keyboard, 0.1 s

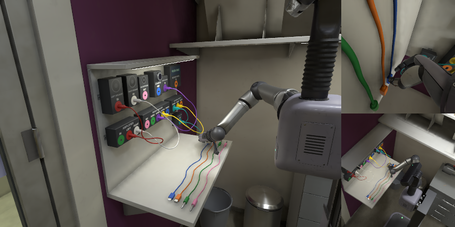R 191 517 1085, 37 61 70, -89 1 46, 10, tips 13 24 104, 13 56 105, 5 37 63, -8 34 56. Base. Camera 534, -1 30 96, 100 4 0

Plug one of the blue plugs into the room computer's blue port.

> z7 thumb 0 -2 0 index 0 1 0
